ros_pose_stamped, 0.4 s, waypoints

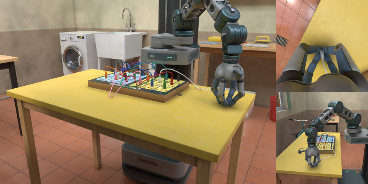R 492 454 18, 0 0 -100, -30 -95 0, 20, tips 0 -18 156, 15 0 156, 0 21 157, -18 0 157. Base. Camera 1447 556 349, -84 -44 -31, -46 89 -1
pose: {position: {x: 0.4915, y: 0.4545, z: 0.0183}, orientation: {x: 0.988, y: -0.154, z: 0.000, w: 0.000}}
gripper: {position: 0.0199}
thumb: {thumb_x: 0.0000, thumb_y: -0.0183, thumb_z: 0.1563}
index: {index_x: 0.0153, index_y: 0.0000, index_z: 0.1558}
middle: {middle_x: 0.0000, middle_y: 0.0206, middle_z: 0.1567}
ring: {ring_x: -0.0176, ring_y: 0.0000, ring_z: 0.1566}
base: {forward: 0.0000, left: 0.0000, turn_left: 0.000}

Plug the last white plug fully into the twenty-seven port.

pose: {position: {x: 0.4914, y: 0.4547, z: 0.0319}, orientation: {x: 0.988, y: -0.154, z: 0.000, w: 0.000}}
gripper: {position: 0.0023}
thumb: {thumb_x: 0.0000, thumb_y: -0.0133, thumb_z: 0.1538}
index: {index_x: 0.0079, index_y: 0.0000, index_z: 0.1520}
middle: {middle_x: 0.0000, middle_y: 0.0108, middle_z: 0.1518}
ring: {ring_x: -0.0068, ring_y: 0.0000, ring_z: 0.1514}
